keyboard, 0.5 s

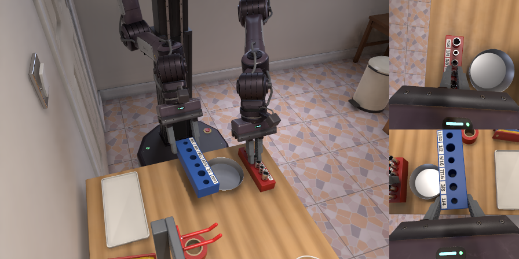R -23 581 560, 17 86 -49, -93 -3 -37, 54. L 170 624 555, 11 94 -32, -95 0 -32, 11. Camera 671, 0 68 73, 100 0 0

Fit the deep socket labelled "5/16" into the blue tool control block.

R> x10 L> r21 x11
